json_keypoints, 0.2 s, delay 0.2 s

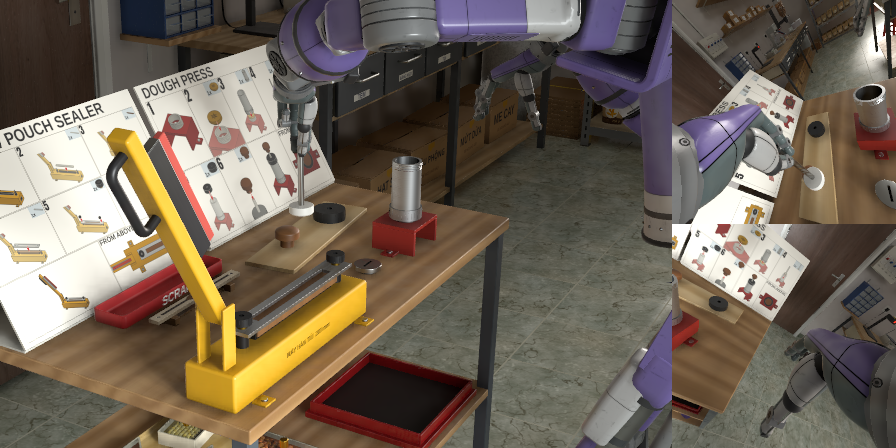R 372 -196 173, 0 0 -100, 100 0 0, 96, tips 15 -12 123, 21 106 124, 4 106 125, -13 107 122. L 527 231 198, 8 -8 -99, -64 76 -11, 0, tips 16 -40 124, 24 -52 125, 6 -54 126, -10 -41 58. Base. Camera -506 1616 737, 53 -77 -36, -82 -57 1
{"right": {"points": [371.9, -195.5, 293.4, 313.8, -195.5, 173.5, 429.8, -195.5, 173.4], "thumb": [14.9, -12.0, 123.1], "index": [21.1, 105.6, 124.2], "middle": [3.9, 106.3, 125.3], "ring": [-12.6, 106.7, 121.6]}, "left": {"points": [517.6, 240.2, 317.2, 520.2, 238.1, 196.9, 533.0, 222.9, 199.1], "thumb": [16.3, -39.7, 124.0], "index": [23.5, -52.5, 125.1], "middle": [5.9, -54.4, 125.8], "ring": [-9.9, -40.9, 58.2]}, "base": [0.0, 0.0, 0.000]}

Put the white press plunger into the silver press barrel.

{"right": {"points": [371.8, -195.7, 293.7, 313.8, -195.6, 173.7, 429.8, -195.6, 173.7]}, "left": {"points": [476.7, 177.4, 368.1, 478.8, 175.2, 247.8, 491.7, 160.0, 249.9], "thumb": [17.0, -54.3, 119.0], "index": [21.5, -46.4, 122.1], "middle": [5.7, -46.3, 121.8], "ring": [-9.9, -41.9, 56.2]}}
